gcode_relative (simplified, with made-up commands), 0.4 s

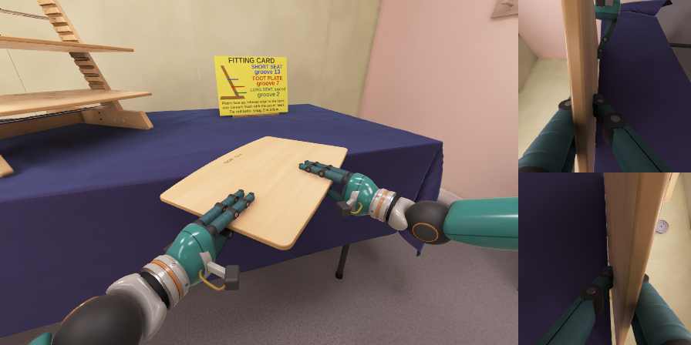R 606 -236 -5, 85 53 -1, 1 0 100, 3, tips 0 7 150, 12 27 158, -12 27 158. L 508 -53 -13, 73 -68 -3, -3 2 -100, 4, tips 0 -11 148, 12 -33 158, -12 -32 158. Base. Head -12 26. Camera 190 -20 231, 88 -19 -44, -21 -98 0

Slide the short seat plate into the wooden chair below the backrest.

T1 G91 G1 X3.4 Y0.9 Z35.4 A0.0 B0.0 C0.0 S0.0
T2 G91 G1 X3.0 Y-0.2 Z36.5 A0.0 B0.0 C0.0 S0.0
T2 M100 (thumb) 0.0 -2.7 -3.9
T2 M100 (index) 0.0 10.6 -5.0
T2 M100 (middle) 0.0 10.6 -4.0
